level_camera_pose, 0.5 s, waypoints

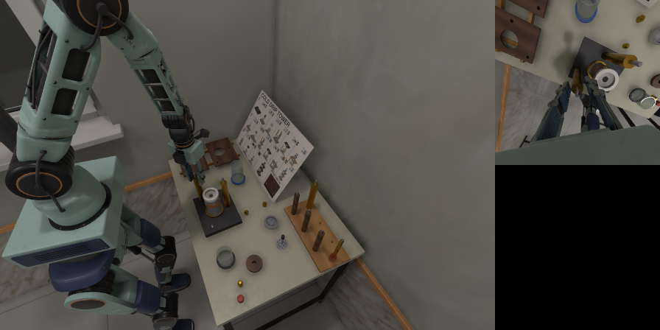R -221 703 573, 0 100 0, 88 0 -47, 36. Base. Camera 874, -3 74 67, 100 4 0
R445676393500600500588500453036 B500500500

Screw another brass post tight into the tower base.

R445676393500600500588500453014
